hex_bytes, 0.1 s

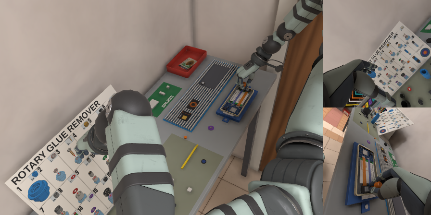R 253 841 910, -1 100 2, -97 -1 -23, 0, tips 13 32 104, 20 44 105, 5 41 104, -8 36 47. L -196 548 390, 0 100 0, 84 0 -54, 81, tips 13 10 103, 18 -89 104, 3 -89 105, -11 -90 102. Base. Camera 879, -8 71 70, 99 11 0

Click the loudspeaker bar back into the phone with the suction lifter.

801801819800800800FFF80080080080080080080280C804800800800800800800800800800000800800800800800800800800800800800800800800800
